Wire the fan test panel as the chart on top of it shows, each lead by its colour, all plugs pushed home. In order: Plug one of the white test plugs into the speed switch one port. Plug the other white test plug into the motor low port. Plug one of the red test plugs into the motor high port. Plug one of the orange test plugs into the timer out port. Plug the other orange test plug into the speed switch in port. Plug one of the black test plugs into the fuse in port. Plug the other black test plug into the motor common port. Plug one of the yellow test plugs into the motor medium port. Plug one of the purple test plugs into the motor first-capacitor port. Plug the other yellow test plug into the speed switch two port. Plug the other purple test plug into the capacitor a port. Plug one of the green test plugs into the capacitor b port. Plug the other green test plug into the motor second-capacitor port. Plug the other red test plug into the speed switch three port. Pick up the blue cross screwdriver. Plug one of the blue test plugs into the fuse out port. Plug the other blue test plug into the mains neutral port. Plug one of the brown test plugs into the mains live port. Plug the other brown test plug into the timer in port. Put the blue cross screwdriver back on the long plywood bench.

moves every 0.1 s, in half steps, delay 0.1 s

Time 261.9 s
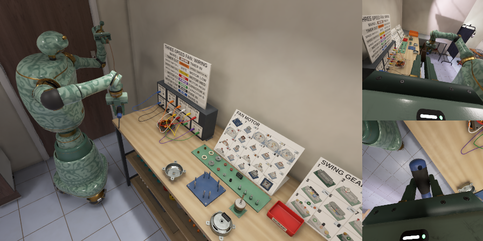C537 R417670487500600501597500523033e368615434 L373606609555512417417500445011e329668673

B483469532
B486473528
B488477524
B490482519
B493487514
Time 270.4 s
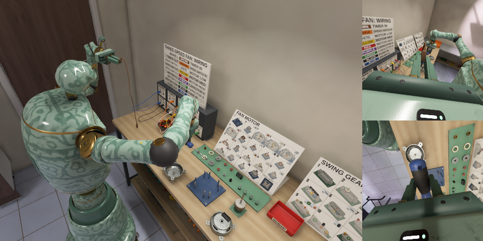C537 R511670431499600501578500563033e490615362 L418606523585512449449500414011e349668558

hold
hold
hold
hold
hold
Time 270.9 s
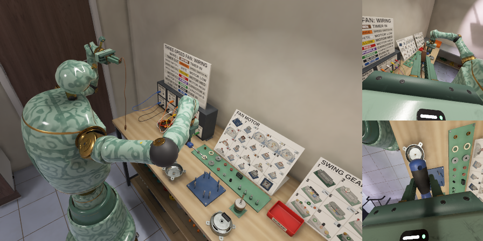C537 R511670431499600501578500563033e490615362 L418606523585512449449500414011e349668558

hold
hold
hold
hold
hold
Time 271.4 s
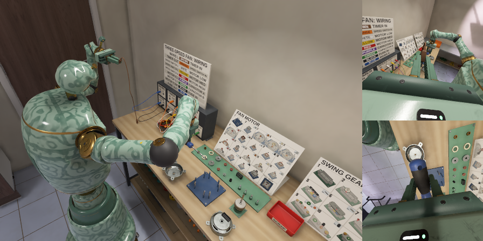C537 R511670431499600501578500563033e490615362 L418606523585512449449500414011e349668558

hold
hold
hold
hold
hold
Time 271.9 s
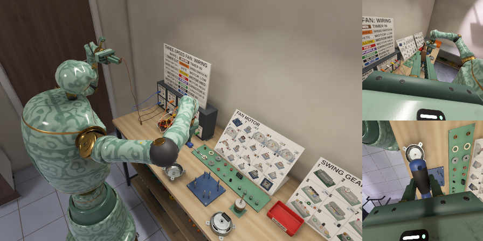C537 R511670431499600501578500563033e490615362 L418606523585512449449500414011e349668558

hold
hold
hold
hold
hold
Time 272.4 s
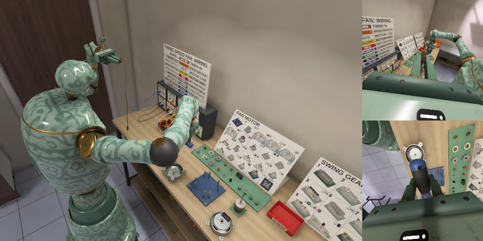C537 R511670431499600501578500563033e490615362 L418606523585512449449500414011e349668558

hold
hold
hold
hold
hold
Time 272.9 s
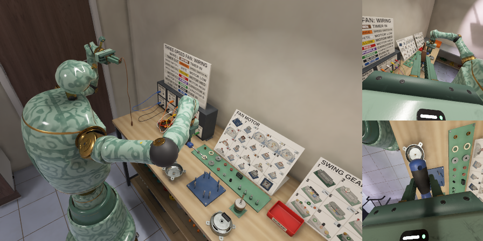C537 R511670431499600501578500563033e490615362 L418606523585512449449500414011e349668558

hold
hold
hold
hold
hold
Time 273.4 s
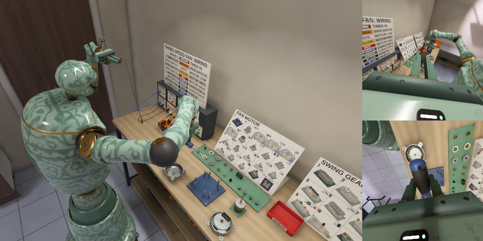C537 R511670431499600501578500563033e490615362 L418606523585512449449500414011e349668558

hold
hold
hold
hold
hold
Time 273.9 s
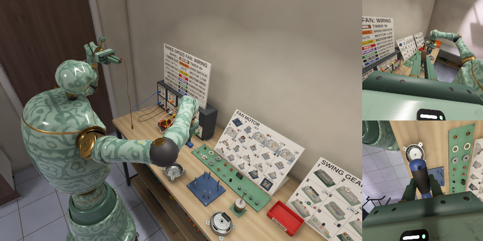C537 R511670431499600501578500563033e490615362 L418606523585512449449500414011e349668558

hold
hold
hold
hold
hold
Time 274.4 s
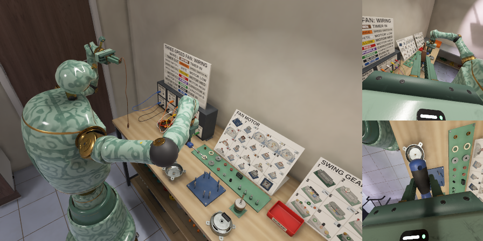C537 R511670431499600501578500563033e490615362 L418606523585512449449500414011e349668558

hold
hold
hold
hold
hold
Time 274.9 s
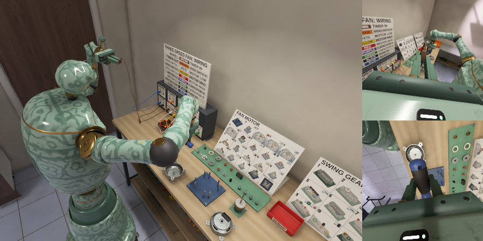C537 R511670431499600501578500563033e490615362 L418606523585512449449500414011e349668558

hold
hold
hold
hold
hold
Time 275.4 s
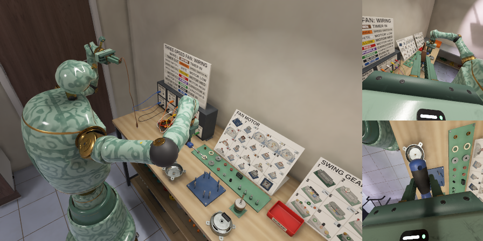C537 R511670431499600501578500563033e490615362 L418606523585512449449500414011e349668558

hold
hold
hold
hold
hold
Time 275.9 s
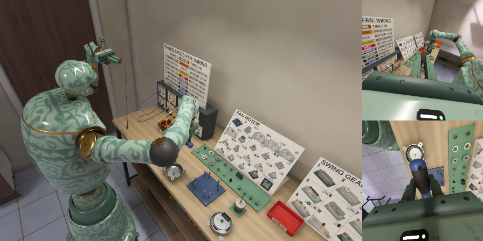C537 R511670431499600501578500563033e490615362 L418606523585512449449500414011e349668558

hold
hold
hold
hold
hold
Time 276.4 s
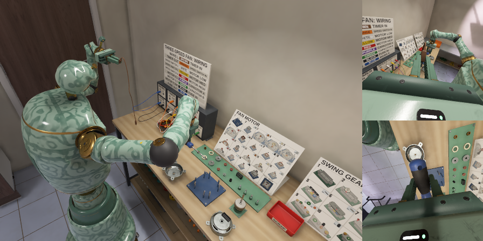C537 R511670431499600501578500563033e490615362 L418606523585512449449500414011e349668558

hold
hold
hold
hold
hold
